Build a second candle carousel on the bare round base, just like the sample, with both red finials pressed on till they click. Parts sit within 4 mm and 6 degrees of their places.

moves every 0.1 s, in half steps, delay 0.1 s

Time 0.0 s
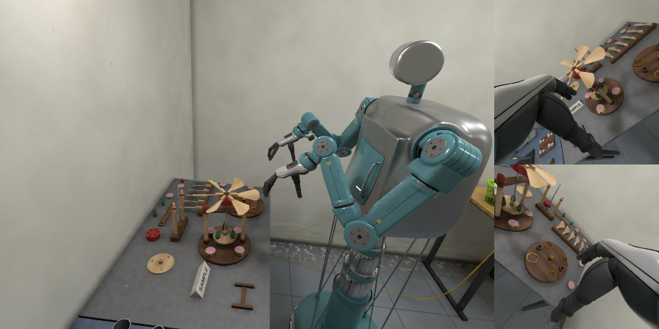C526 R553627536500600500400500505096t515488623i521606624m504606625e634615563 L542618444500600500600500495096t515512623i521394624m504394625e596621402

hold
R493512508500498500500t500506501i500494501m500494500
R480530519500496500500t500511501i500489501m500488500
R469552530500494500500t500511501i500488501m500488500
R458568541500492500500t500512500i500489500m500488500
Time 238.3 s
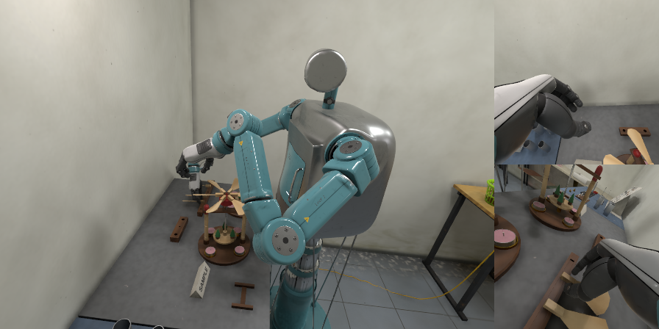C526 R456683520524597498492500400010t515529624i516564625m506544574e505605548 L470587418484588544594500535031t515477625i522431625m504430625e525594356

hold
R500500500
hold
Rt500505500i500498500
hold
Ri500498500
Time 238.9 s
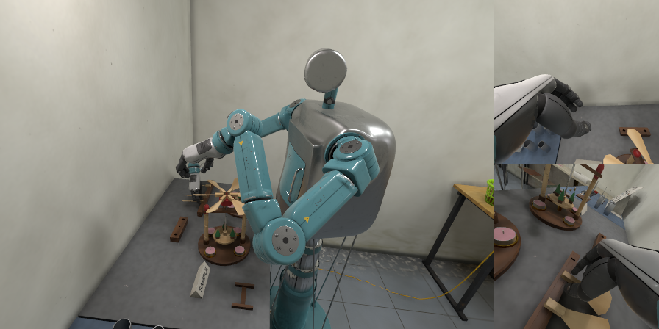C526 R456684520524597498492500400009t515530624i516564625m506544574e505606547 L470587418484588544594500535031t515477625i522431625m504430625e525594356

Rt500504500i500498500
Rt500504500i500498500
Ri500497500
Rt500504500i500497501
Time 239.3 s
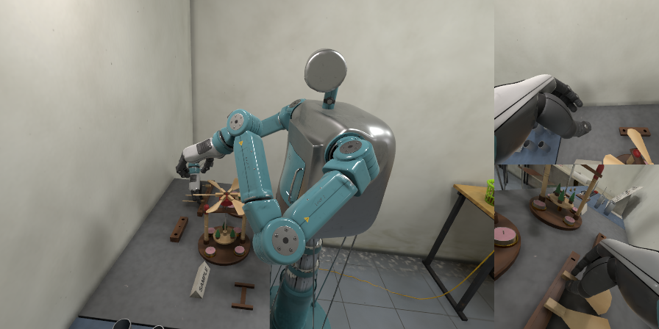C526 R456684520524597498492500400002t515535624i516562625m506543574e505606547 L470587418484588544594500535031t515477625i522431625m504430625e525594356

Rt500499500i500497501
Ri500496500
Rt500502499i500498499
Rt500508498i500495498m500500499
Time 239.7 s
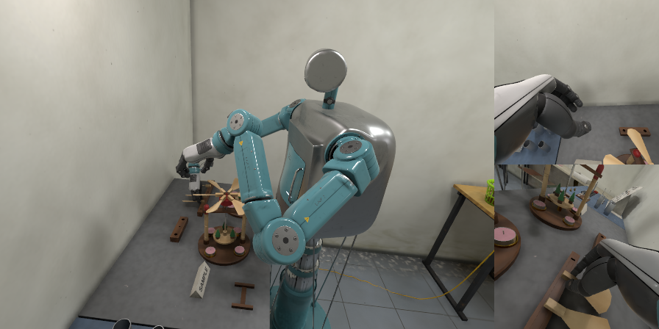C526 R456684520524597498492500400001t515535625i516558626m506543574e505606547 L470587418484588544594500535031t515477625i522431625m504430625e525594356

Rt501512497i501492497m500500497
R500492500t501511497i502491497
R500474500m500500497
R502456501500504500500m500500497e515482555
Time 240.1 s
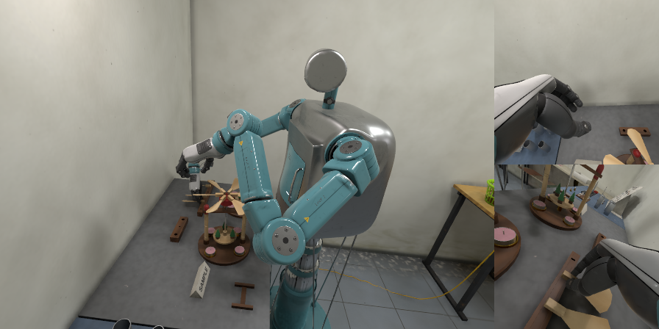C526 R456683520524597498492500400000t515538624i516558625m506544572e505606548 L470587418484588544594500535031t515477625i522431625m504430625e525594356

R505440503500510500500i501491497m500500497
R518428505500516500500m500500497
R533420510498520499500
R551418515498520499500m500500497
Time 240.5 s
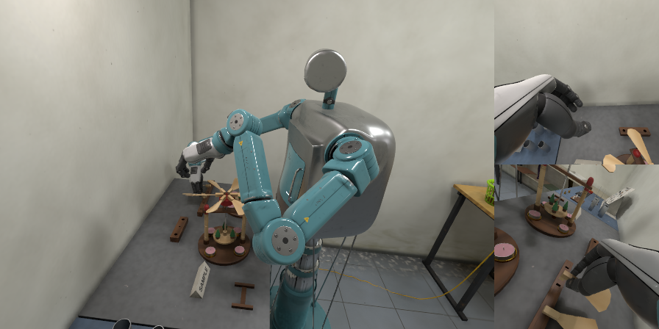C526 R457671520523597497485501401000t515538624i516558625m506544568e510601562 L470587418484588544594500535031t515477625i522431625m504430625e524594356

R565424519498520499500
R571428520498520499500m500500497
R573430521498518499500
R569428521498518499500m500501498
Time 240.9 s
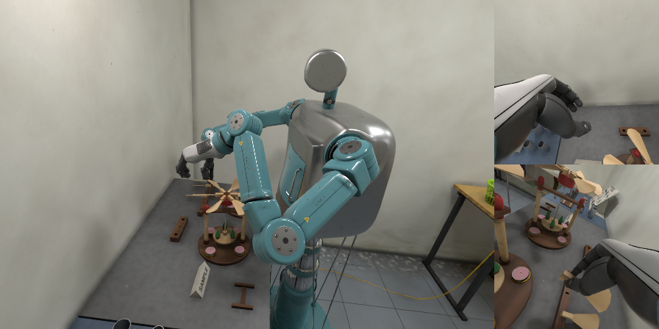C526 R470655524522597494470501405000t515538624i516558625m506544565e525591582 L470587418484588544594500535031t515477625i522431625m504430625e524594356

R564424521497518498500
R560420520498518499500
R557418521499518497500
R561424519499520497500
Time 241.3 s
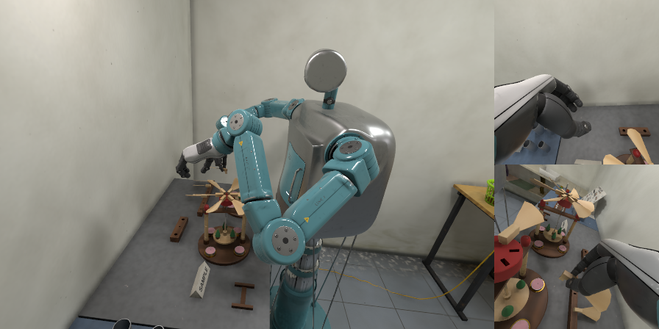C526 R484638529521597490457500410000t515538624i516558625m506545564e540576593 L470587418484588544594500535031t515477625i522431625m504430625e524594356

R568436518498522499500
R572454516498520499500e586414508
R566476513498518499500
R547492506498512499500
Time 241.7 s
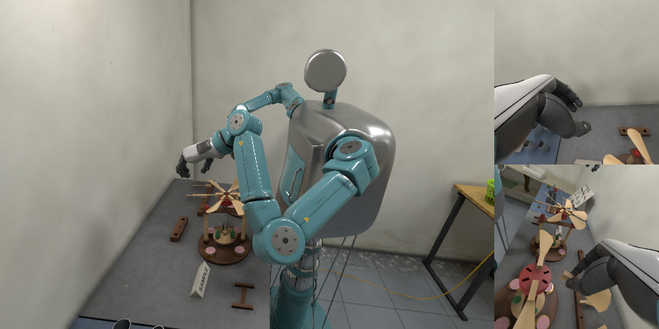C526 R500624533519597486442500418000t515538624i516558625m506545564e561553597 L470587418484588544594500535031t515477625i522431625m504430625e524594356

R521498503
hold
R500502500501500498500
R500502500
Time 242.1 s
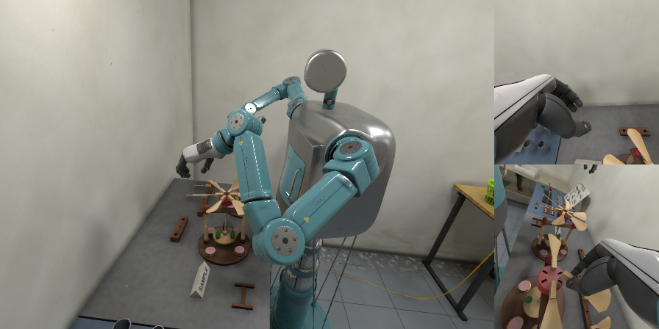C526 R504623534519597485439500421000t515538624i516558625m506545564e564551596 L470587418484588544594500535031t515477625i522431625m504430625e524594356

R500500500
hold
R499500502498504503500
R502502504497510510500
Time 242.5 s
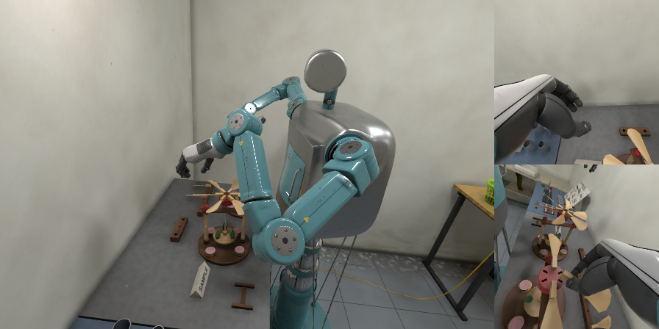C526 R504623534519597486439500421000t515538624i516558625m506545564e564551596 L470587418484588544594500535031t515477625i522431625m504430625e524594356

R505504503497510510500
R503506502499504506500
R500510500
R498516499
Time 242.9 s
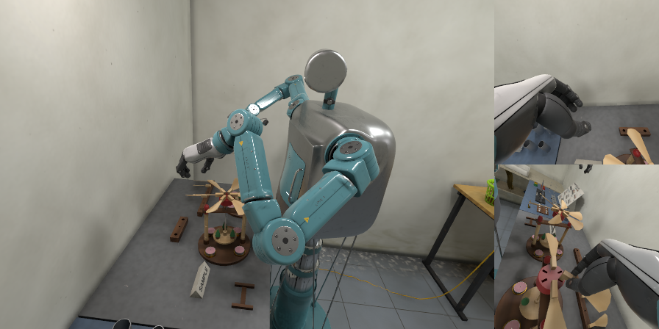C526 R505624534513598483435495424000t515538624i516558625m506545564e567548596 L470587418484588544594500535031t515477625i522431625m504430625e524594356

R500514500
hold
R500502500
hold
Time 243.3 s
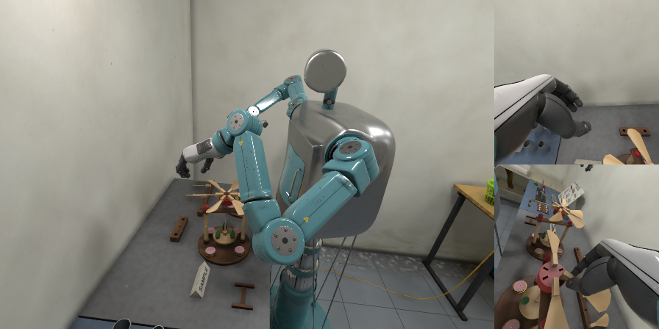C526 R505627534513598483435495424000t515538624i516558625m506545564e566549596 L470587418484588544594500535031t515477625i522431625m504430625e524594356

hold
R498506499
R498510499
R498510496503500499500
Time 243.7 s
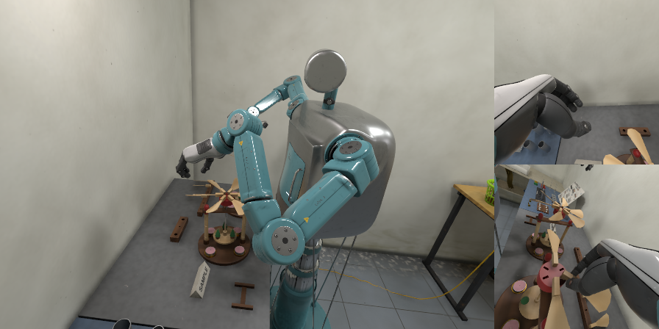C526 R504627534513598483435495424000t515538624i516558625m506545564e566549596 L470587418484588544594500535031t515477625i522431625m504430625e524594356

R496508495
R495504497501498498500
hold
R500500500
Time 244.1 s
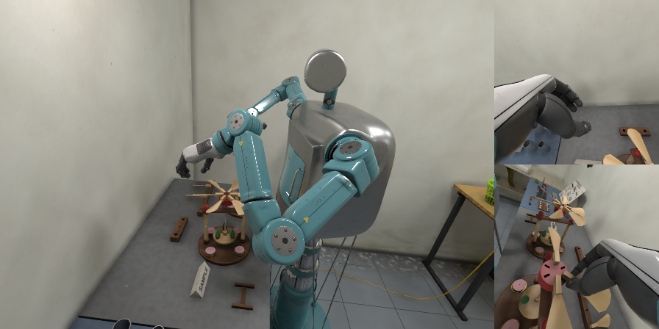C526 R503629533514598484436497423000t515538624i516558625m506545564e563551596 L470587418484588544594500535031t515477625i522431625m504430625e524594356

hold
hold
hold
Rt501505499i501495499
Rt500499500i500499500
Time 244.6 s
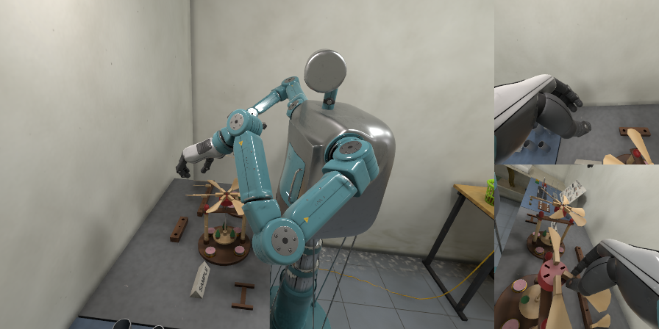C526 R504629533514598484436497423000t515538624i516558625m506545564e563551596 L470587418484588544594500535031t515477625i522431625m504430625e524594356

Ri500501500
Rt500499500i500501500
Rt500498500i500502500
Rt500497500i499503500
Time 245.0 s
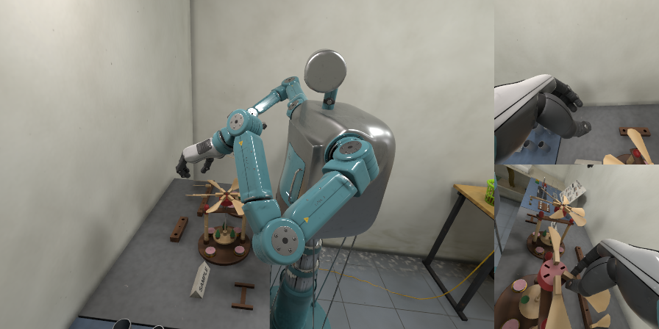C526 R504629533514598484436497423002t515535625i516560626m506545564e563551596 L470587418484588544594500535031t515477625i522431625m504430625e524594356

Ri499503500
Rt500497500m500498503
Rm500499503
Rm500499507
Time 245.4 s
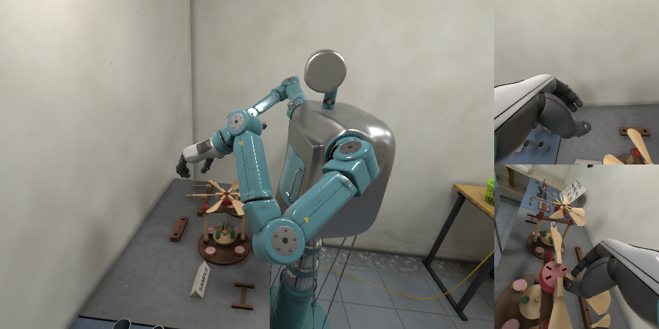C526 R504629533514598484436497423006t515532625i515563626m506544565e563551596 L470587418484588544594500535031t515477625i522431625m504430625e524594356

Rt500499500m500500506
Rm500500505
hold
Rm500500502
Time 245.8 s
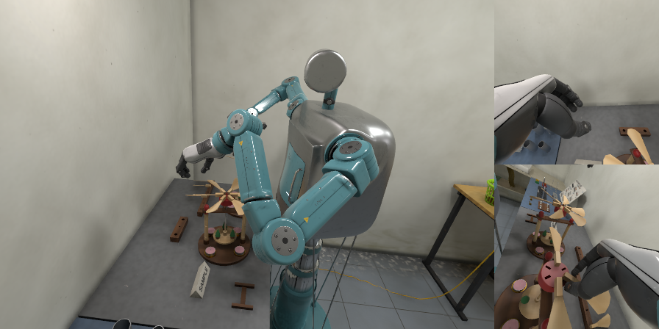C526 R504629533514598484436497423007t515531624i515563626m506543572e563551596 L470587418484588544594500535031t515477625i522431625m504430625e524594356

Rm500500502
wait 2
R500484500502498501500t500498500i500502500
R496468502502494504500
R486466513503486506500
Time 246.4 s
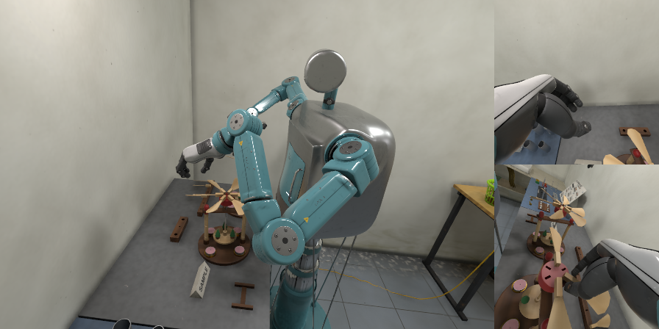C526 R504628533514598485436497423008t515531624i515563626m507543574e564550596 L470587418484588544594500535031t515477625i522431625m504430625e524594356

R472472525507480508500
R448478542507478511500
R430488557508478514500
R424502565508480514500
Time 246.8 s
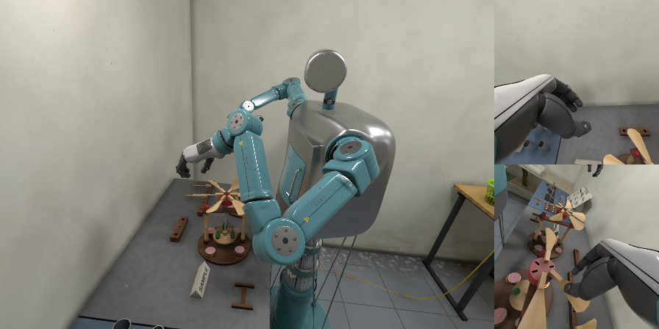C526 R497621539509599490447497415010t515529624i515565626m506543574e563552596 L470587418484588544594500535031t515477625i522431625m504430625e524594356

R425518566510482515500
R434540559510482515500
R442562552508482514500
R455582543506482513500
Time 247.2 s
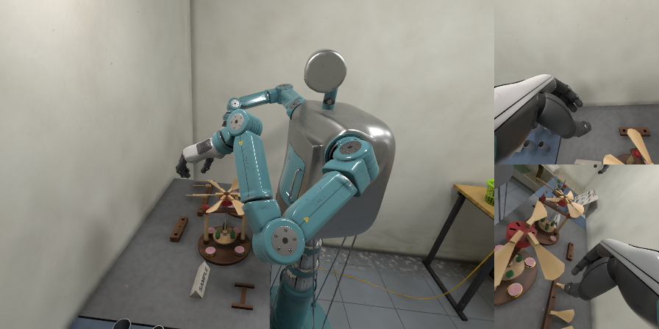C526 R481625552499600497460497408010t515529624i515565626m506543574e554561597 L470587418484588544594500535031t515477625i522431625m504430625e524594356

R466592536506484513500
R474598529506486513500
R476600525507486511500
R476600525506486510500
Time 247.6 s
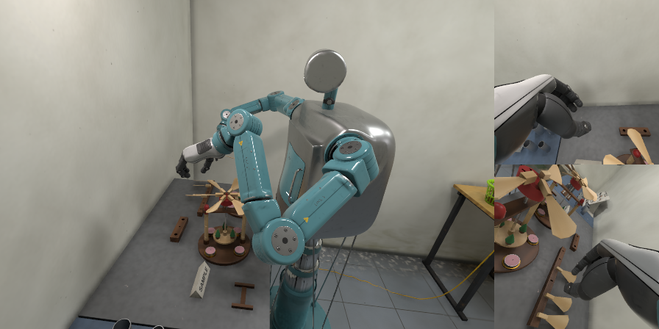C526 R472644561490600500472497404010t515529624i515565626m506543574e545571595 L470587418484588544594500535031t515477625i522431625m504430625e524594356

R475600527505486512500
R471596530506484513500
R469590533506484513500
R471576530505486512500
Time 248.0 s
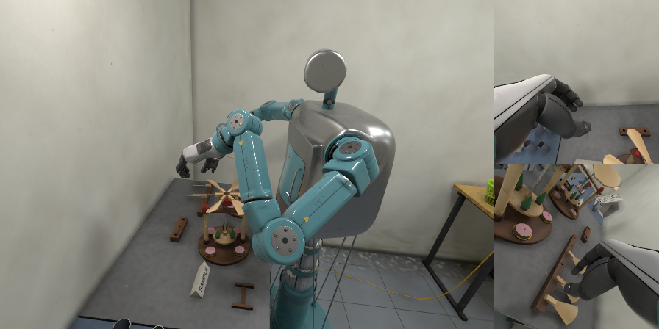C526 R466668567481598502485499401010t515529624i515565626m506543574e535588588 L470587418484588544594500535031t515477625i522431625m504430625e524594356

R475558523504490509500e463544465
R485532514e476522477
Re491506492
hold
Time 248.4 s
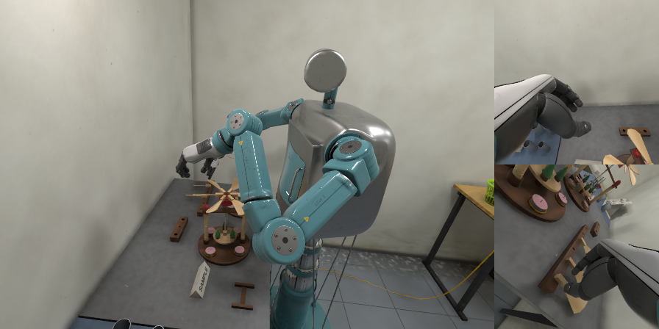C526 R461678572476597502491500400010t515529624i515565626m506543574e530594583 L470587418484588544594500535031t515477625i522431625m504430625e524594356

hold
R498512499500498500500
R497522501
R498526499
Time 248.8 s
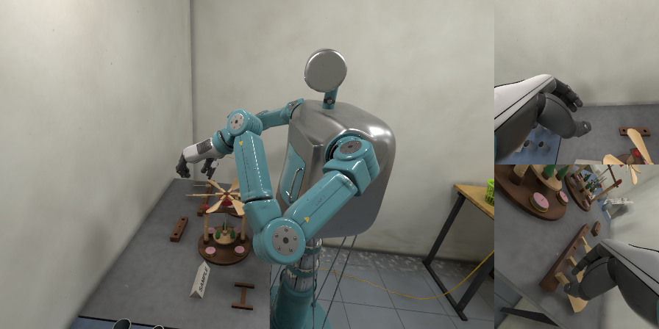C526 R461679572476597502492500400010t515529624i515565626m506543574e529594583 L470587418484588544594500535031t515477625i522431625m504430625e525594356

R500524500502500501500
R501516498
hold
hold
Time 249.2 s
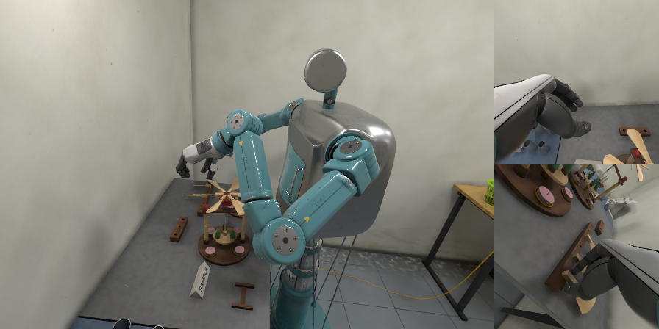C526 R461684572476597502492500400010t515529624i515565626m506543574e528598580 L470587418484588544594500535031t515477625i522431625m504430625e525594356

hold
Rt500506500i500493500
hold
Rt501506500i501492500
Rt500505500i501493500
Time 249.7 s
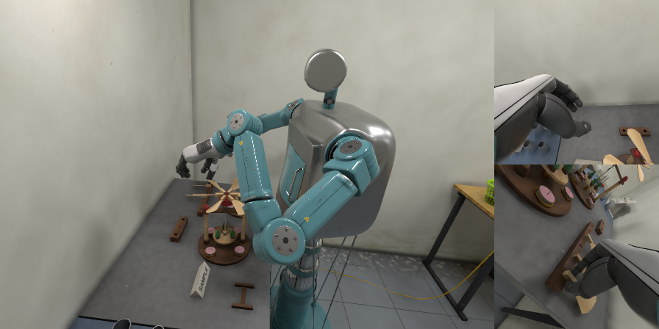C526 R461684572476597503492501400003t515533625i515560626m506543574e528598580 L470587418484588544594500535031t515477625i522431625m504430625e525594356

Rt500501500i501494500
Rt500504498i501494497
Rt501508497i502491496m500500497
Rt501512496i501490496
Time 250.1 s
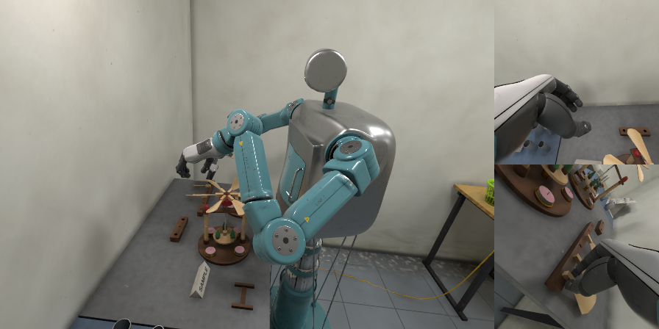C526 R461684571476597503492501400000t515535625i516556626m506543574e528598580 L470587418484588544594500535031t515477625i522431625m504430625e525594356

R499490502t501510497m500500497
R499472502t501510497m500500497
R500468500i502489496m500500497
R500482500m500500497
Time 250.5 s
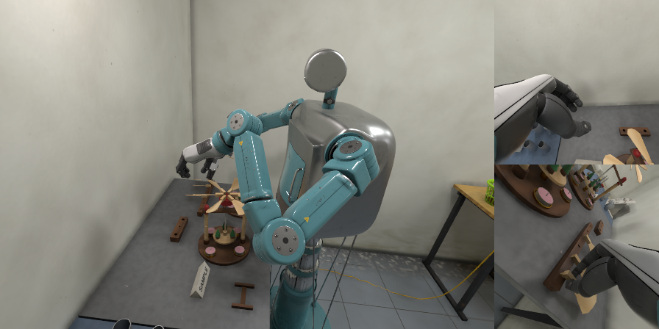C526 R461681572476597503492501400000t515536624i516556626m507543570e529596581 L470587418484588544594500535031t515477625i522431625m504430625e525594356

hold
Rm500500497
hold
Rm500500497e496492502
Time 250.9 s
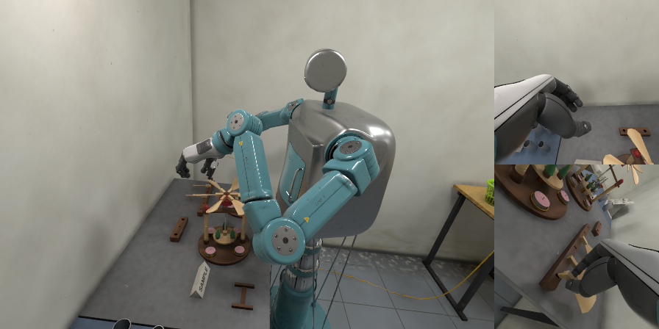C526 R461679572476597503492501400000t515536624i516556626m507544566e529595582 L470587418484588544594500535031t515477625i522431625m504430625e525594356

hold
Re492484502
Rm500501498e486480501
Re488480500
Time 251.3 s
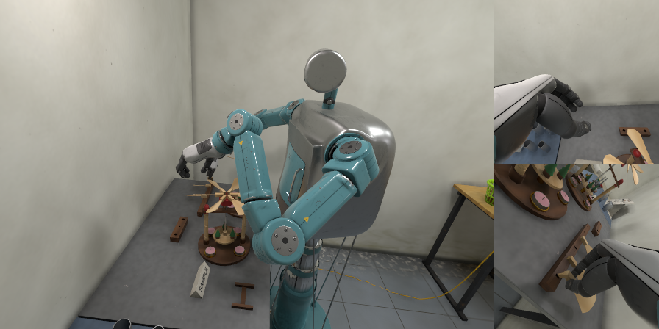C526 R461679572476597503492501400000t515536624i516556626m507544564e528593583 L470587418484588544594500535031t515477625i522431625m504430625e524594356

Re491484499
Re487484499
hold
hold
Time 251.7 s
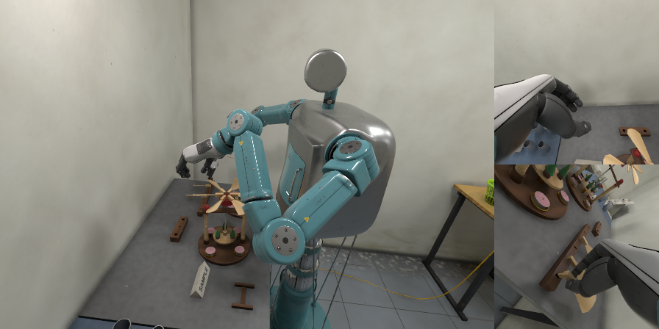C526 R461679572476597503492501400000t515536624i516556626m507545563e525588583 L470587418484588544594500535031t515477625i522431625m504430625e524594356

hold
R495486485501486498500
R485474470504470493500
R478460458506456490500
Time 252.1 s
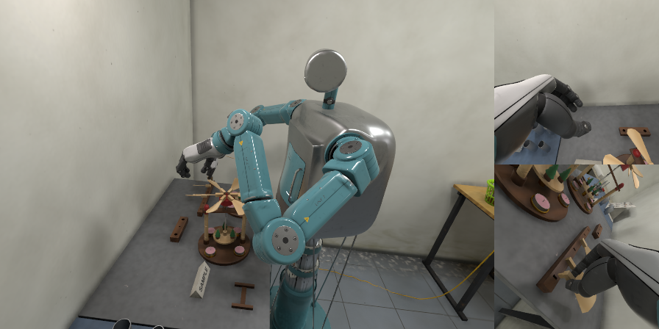C526 R460677570476597501499501400000t515536624i516555626m507545563e524588582 L470587418484588544594500535031t515477625i522431625m504430625e524594356

R477450452507446488500
R481444452508440486500
R486440453508438486500
R488438456508436486500
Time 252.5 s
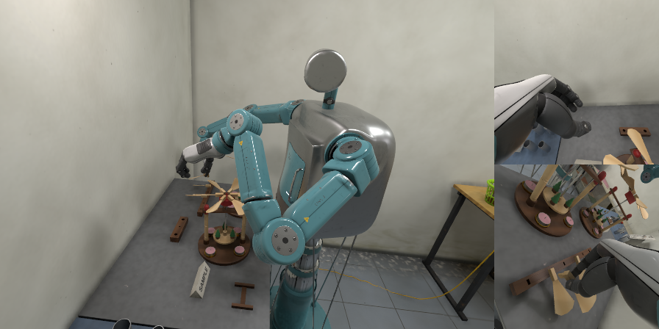C526 R456666560485599499539505408000t515536624i516555626m507545563e513586575 L470587418484588544594500535031t515477625i522431625m504430625e524594356

R493438459509436489500e447470449
R500434461509436489500e458462457
R509432461509436489500
R522428457508436493500
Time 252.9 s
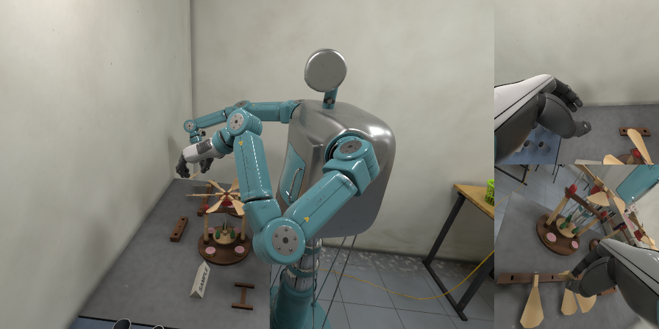C526 R456652551493600500577505436000t515536624i516555626m507545563e503579565 L470587418484588544594500535031t515477625i522431625m504430625e525593356

R539426453507438500500e504440521
R555428453503444502500
R566434453501450503500
R571438453497456505500
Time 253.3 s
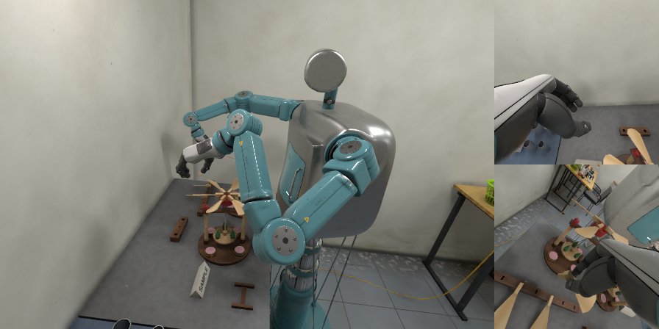C526 R467635540492600502598508480000t515536624i516555626m507545563e505566570 L470587418484588544594500535031t515477625i522431625m504430625e524594356

R575442453495460509500
R580446456492464509500
R582448457489468507500
R585452457488468505500e529478526
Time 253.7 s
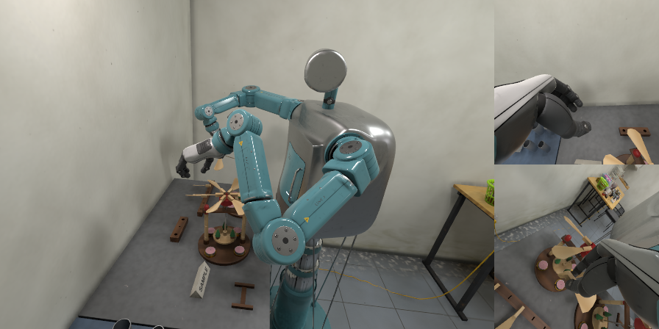C526 R481624532486599495599515505000t515536624i516555626m507545563e511562576 L470587418484588544594500535031t515477625i522431625m504430625e524594356

R587456458487466502500
R588462463487458499500
R588472467487452495500
R580488477489448487500t502510497i501491497
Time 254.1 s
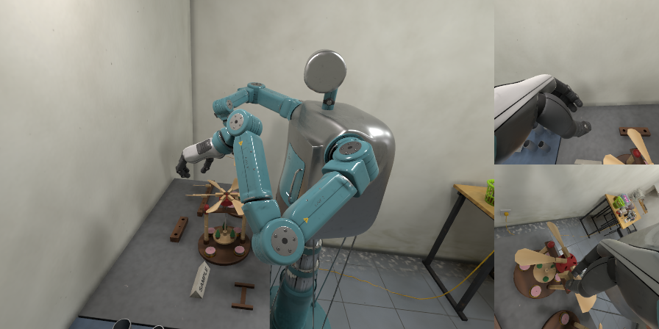C526 R499615523486598483593519532000t515536624i516555626m507545563e516558581 L470587418484588544594500535031t515477625i522431625m504430625e524594356

R569504489494444483500
R553522500499444478500e479506484
R537532508503450479500
R524536514506458481500
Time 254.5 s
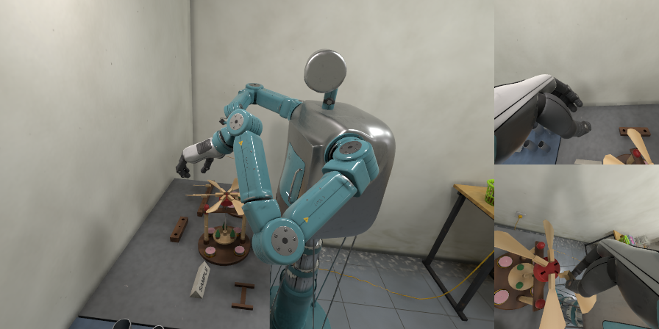C526 R513617522507597479575509566000t515536624i516556626m507545563e514559579 L470587418484588544594500535031t515477625i522431625m504430625e524594356

R514532515507468483500
R505518507505482491500
R502506501
hold
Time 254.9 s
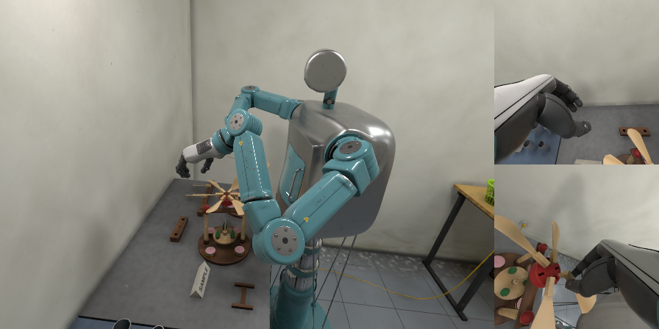C526 R517623524519597485561500579000t515536624i516556626m507545563e510562575 L470587418484588544594500535031t515477625i522431625m504430625e524594356

hold
R496504502493502496500
R495508504487502490500
R496508502491502492500
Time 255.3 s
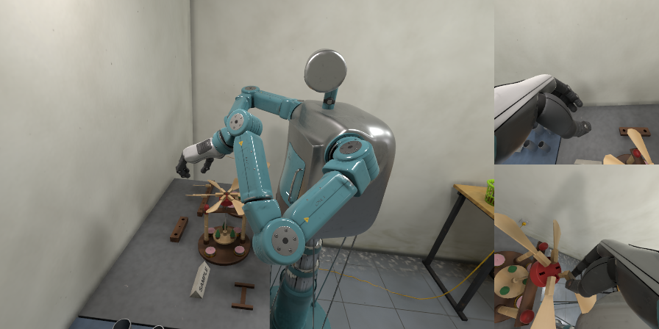C526 R516624524522596481562502579000t515536624i516556626m507545563e511563577 L470587418484588544594500535031t515477625i522431625m504430625e524594356

R500506500
R501510498
R500516500
R499512502
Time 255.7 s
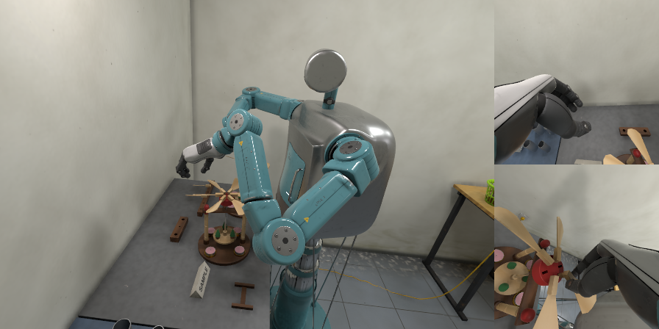C526 R516625524523595479562502579000t515536624i516556626m507545563e512564577 L470587417484588544594500535031t515477625i522431625m504430625e524594356

R500504500
hold
hold
hold
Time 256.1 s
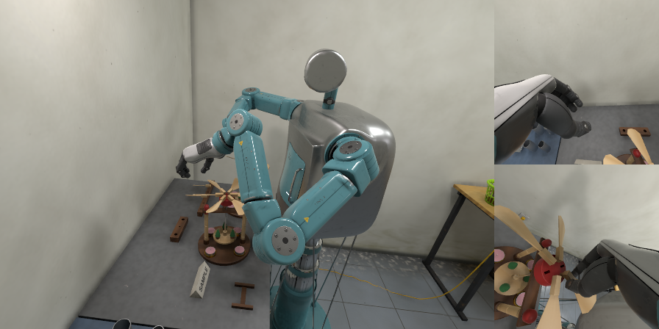C526 R516626524523595479562502579000t515536624i516556626m507545563e511565577 L470587418484588544594500535031t515477625i522431625m504430625e524594356

R500506500
R501510498502498501500
R503510495505498503500
R504508493510498503500
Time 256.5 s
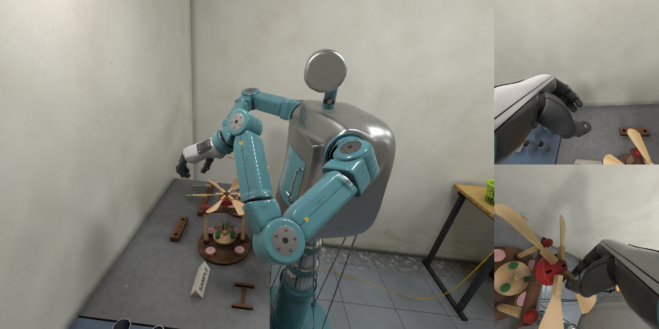C526 R516628524522596481561501579000t515536624i516556626m507545563e510565576 L470587418484588544594500535031t515477625i522431625m504430625e524594356

hold
hold
R500500500
hold
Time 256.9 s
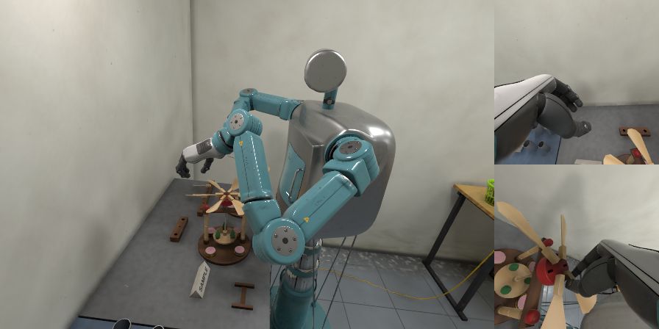C526 R517629523522596484561499579000t515536624i516556626m507545563e509566574 L470587418484588544594500535031t515477625i522431625m504430625e524594356

hold
Rt501508498i501492498
Rt500503499i500497499
Rt500499500i500500499
Rt500498500i500501500
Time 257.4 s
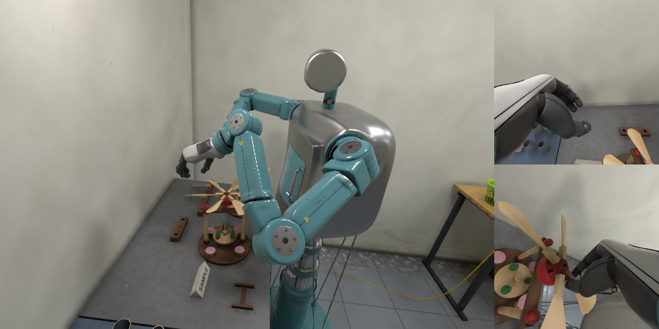C526 R517629523522596484561499579000t515536624i516556626m507545562e509566574 L470587418484588544594500535031t515477625i522431625m504430625e524594356

Rt500498500i500502500
Rt501498500i500502500
Rt500496500i499506500m500500502
Rt500497500i499505500
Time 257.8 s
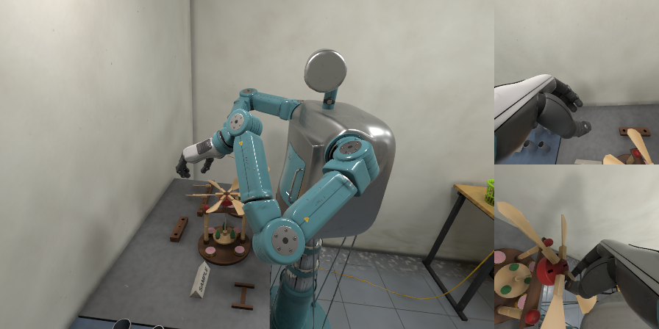C526 R517629523522596484561499579004t515533624i516558626m507545562e509566574 L470587418484588544594500535031t515477625i522431625m504430625e524594356

Rt500499500m500500505
Rm500497506
Rm500499507
hold
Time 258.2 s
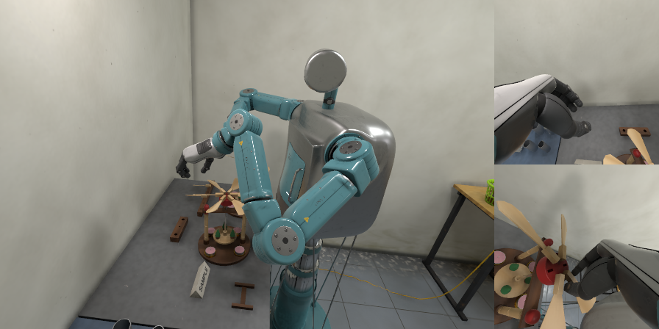C526 R517629523522596484561499579008t515530624i515563626m507543568e509566574 L470587418484588544594500535031t515477625i522431625m504430625e524594356

Rm499501504
hold
hold
Rm500500501
